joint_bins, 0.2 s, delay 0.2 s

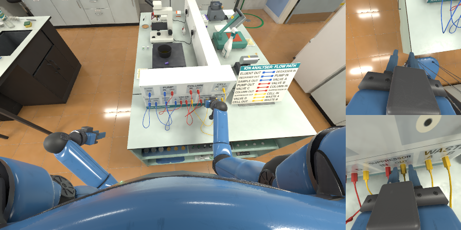R joints 13 9 85 12 -48 -17, 641 -305 898, 72 0 -69, 0 -100 0, 28. L joints 42 -8 135 27 -108 -47, 382 360 1026, 48 -15 -87, -30 -95 0, 30. Torso joints 760. Base. Camera 96 -5 1670, 50 -4 -87, -8 -100 0

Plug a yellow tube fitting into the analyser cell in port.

130 120 146 128 119 128 77 129 127 129 129 128 127 80 128 128 128 128
